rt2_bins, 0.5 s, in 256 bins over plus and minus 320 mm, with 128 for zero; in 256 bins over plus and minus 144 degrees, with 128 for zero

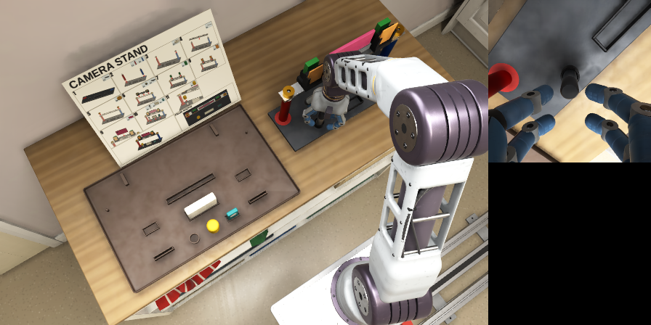R 718 -185 90, 1 0 -100, -72 -70 0, 33, tips 18 -24 147, 18 25 146, -18 25 146, -18 -25 146. Camera 418 272 1097, 29 -19 -94, -54 -84 0

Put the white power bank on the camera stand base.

0 118 146 147 128 128 138 186 128 128 128 128 128 128 128 128 128 128 128 128
